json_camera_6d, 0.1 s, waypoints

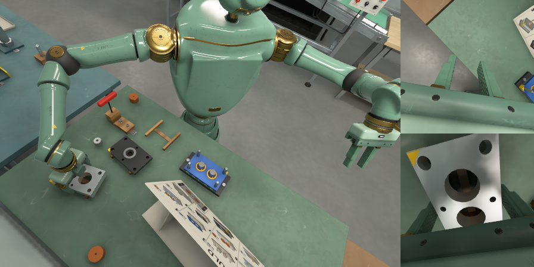R -441 160 740, -15 54 83, 27 -79 56, 96. L 466 88 609, -11 87 48, -99 -6 -13, 37. Base. Camera 798, 14 -54 -83
{"right": {"position": [-0.441, 0.160, 0.740], "rotation": [-0.951, -0.308, 0.031, 0.273, -0.786, 0.555], "gripper": 0.096}, "left": {"position": [0.466, 0.088, 0.609], "rotation": [0.086, 0.494, -0.865, -0.990, -0.055, -0.130], "gripper": 0.037}, "base": [0.000, 0.000, 0.000]}

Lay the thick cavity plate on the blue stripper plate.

{"right": {"position": [-0.440, 0.154, 0.731], "rotation": [-0.951, -0.308, 0.031, 0.273, -0.786, 0.555], "gripper": 0.086}, "left": {"position": [0.466, 0.088, 0.609], "rotation": [0.086, 0.494, -0.865, -0.990, -0.055, -0.130], "gripper": 0.037}, "base": [0.000, 0.000, 0.001]}
